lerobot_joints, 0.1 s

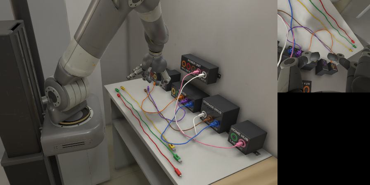R joints 47 33 83 128 -45 44 -93, 444 243 172, 8 31 -95, -74 65 15, 21, tips 0 -24 158, 30 123 159, 0 21 160, -30 122 159. Torso joints 704. Camera 123 -699 648, 22 85 -47, 97 -25 0
{"j1.pos": 46.6, "j2.pos": 33.1, "j3.pos": 83.2, "j4.pos": 127.7, "j5.pos": -44.8, "j6.pos": 44.1, "j7.pos": -93.0, "grip.pos": 14, "thumb_x.pos": 0.0, "thumb_y.pos": -23.6, "thumb_z.pos": 158.0, "index_x.pos": 30.3, "index_y.pos": 122.9, "index_z.pos": 158.6, "middle_x.pos": 0.0, "middle_y.pos": 20.9, "middle_z.pos": 159.9, "ring_x.pos": -30.3, "ring_y.pos": 122.1, "ring_z.pos": 159.3, "t1.pos": 703.6}

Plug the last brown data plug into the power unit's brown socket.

{"j1.pos": 34.8, "j2.pos": 35.7, "j3.pos": 78.2, "j4.pos": 123.6, "j5.pos": -49.1, "j6.pos": 47.0, "j7.pos": -95.8, "grip.pos": 14, "thumb_x.pos": 0.0, "thumb_y.pos": -23.2, "thumb_z.pos": 157.9, "index_x.pos": 30.3, "index_y.pos": 125.4, "index_z.pos": 156.2, "middle_x.pos": 0.0, "middle_y.pos": 20.9, "middle_z.pos": 159.8, "ring_x.pos": -30.3, "ring_y.pos": 125.2, "ring_z.pos": 156.4, "t1.pos": 704.1}
